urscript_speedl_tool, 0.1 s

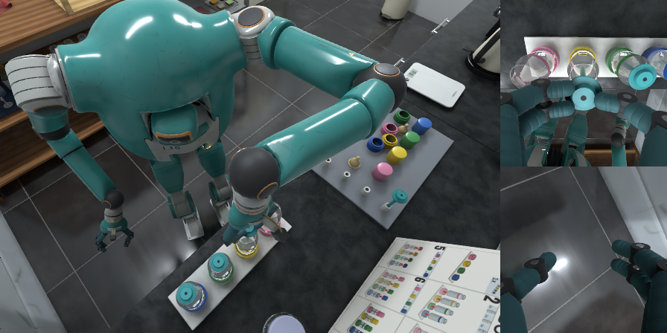R -505 1071 264, -20 86 -47, -91 -34 -25, 61, tips 0 -39 145, 12 39 146, -12 39 146. L 12 551 175, -1 100 -2, -74 -2 -67, 18, tips 0 19 129, 12 -17 130, -12 -16 130. Base. Camera 1536, 3 86 51, 100 -3 0

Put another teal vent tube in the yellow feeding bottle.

speedl(in_tool([0.000, 0.000, 0.000, 0.00, 0.00, 0.00]), a=5) # right
rq_move(132) # right
set_thumb([0.000, 0.000, 0.000]) # right
set_index([0.000, 0.000, 0.000]) # right
set_middle([0.000, 0.000, 0.000]) # right
speedl(in_tool([0.000, -0.002, 0.107, 0.00, 0.00, 0.00]), a=5) # left
rq_move(248) # left
set_thumb([0.000, 0.000, 0.000]) # left
set_index([0.000, 0.000, 0.000]) # left
set_middle([0.000, 0.000, 0.000]) # left
set_base([0.000, 0.000, 0.00])
